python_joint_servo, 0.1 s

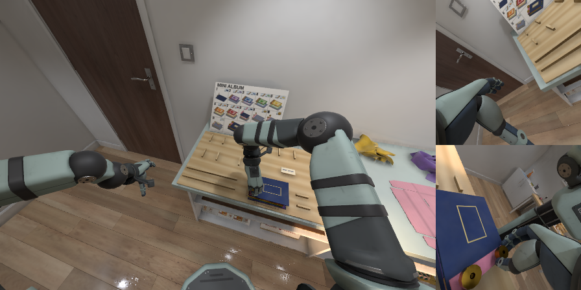R joints 116 7 37 82 69 -66 143, 420 -168 70, -1 0 -100, -100 -5 1, 20, tips 10 21 105, 20 54 105, 5 52 106, -9 36 47. L joints 136 54 43 131 56 20 -21, 458 247 117, -1 1 -100, -100 -1 1, 81, tips 13 25 94, 18 -104 95, 4 -105 96, -11 -105 93. Torso joints 681. Base. Camera 136 -4 616, 70 -4 -71, -6 -100 0
right.servo_j([2.029, 0.124, 0.644, 1.429, 1.211, -1.154, 2.488])
right.gripper.move(0.020)
right.move_thumb(0.010, 0.021, 0.105)
right.move_index(0.020, 0.054, 0.105)
right.move_middle(0.005, 0.052, 0.106)
right.move_ring(-0.009, 0.036, 0.047)
left.servo_j([2.379, 0.938, 0.753, 2.281, 0.974, 0.341, -0.372])
left.gripper.move(0.081)
left.move_thumb(0.013, 0.025, 0.094)
left.move_index(0.018, -0.104, 0.095)
left.move_middle(0.004, -0.105, 0.096)
left.move_ring(-0.011, -0.105, 0.093)
torso.move(0.681)
base.move(0.000, 0.000, 0.000)

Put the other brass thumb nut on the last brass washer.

right.servo_j([2.083, -0.003, 0.550, 1.480, 1.164, -1.134, 2.273])
right.gripper.move(0.029)
right.move_thumb(0.012, 0.015, 0.104)
right.move_index(0.020, 0.060, 0.105)
right.move_middle(0.005, 0.060, 0.105)
right.move_ring(-0.009, 0.036, 0.049)
left.servo_j([2.380, 0.940, 0.753, 2.281, 0.974, 0.342, -0.373])
left.move_thumb(0.013, 0.026, 0.094)
left.move_index(0.018, -0.103, 0.095)
left.move_ring(-0.011, -0.104, 0.093)
base.move(0.000, 0.000, 0.001)
